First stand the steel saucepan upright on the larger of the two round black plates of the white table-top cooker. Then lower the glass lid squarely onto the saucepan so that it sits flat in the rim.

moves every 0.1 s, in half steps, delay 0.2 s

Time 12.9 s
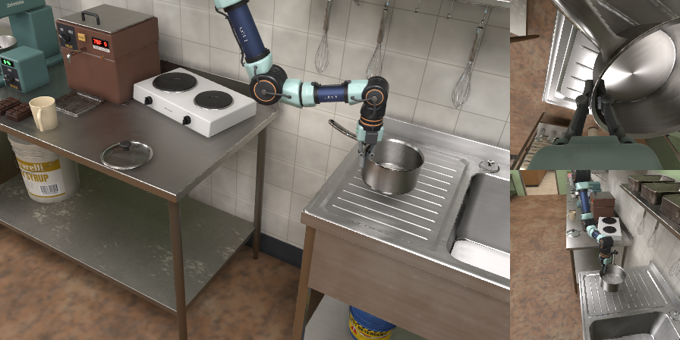C534 R590704565504600499600496497005e514654586

R422490572502480499500
R421490574502480499500
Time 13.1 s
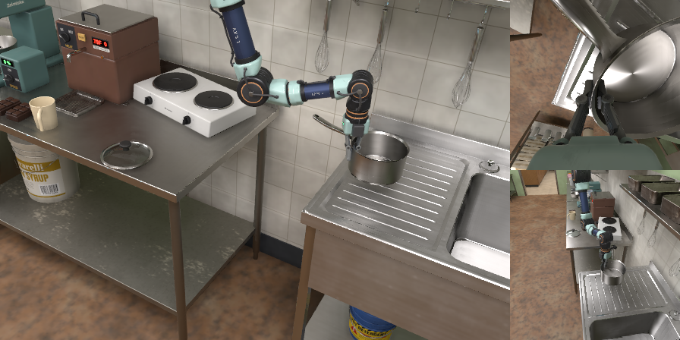C534 R583703572504600500600496503005e505657590

R421492574503478500500
R422492572503478500500
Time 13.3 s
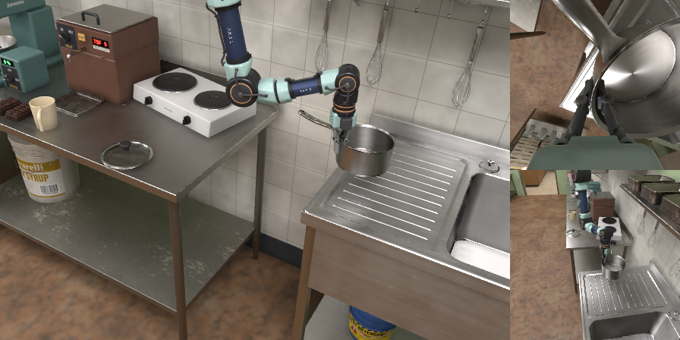C534 R572702581504600500599496512005e496659593

R421490574503480500500
R421490574502480499500
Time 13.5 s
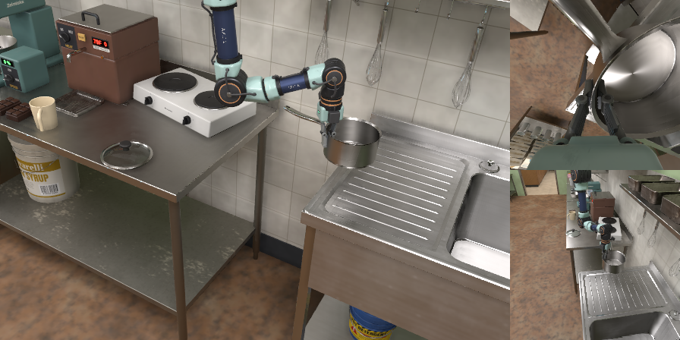C534 R564701589504600500598496520005e487660594

R421490574502478499500
R421490571504480499500
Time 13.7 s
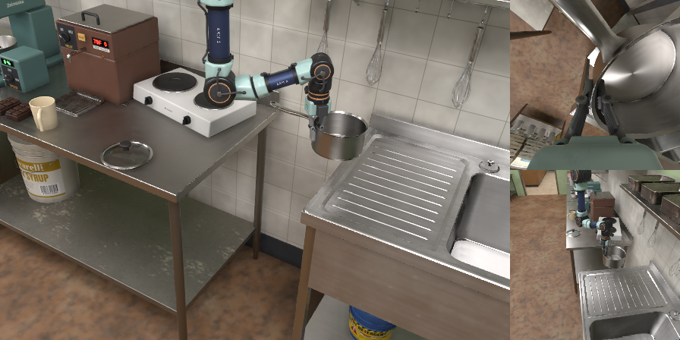C534 R557700595504600500596496526005e479660594

R422490572504480499500
R419490575503478500500
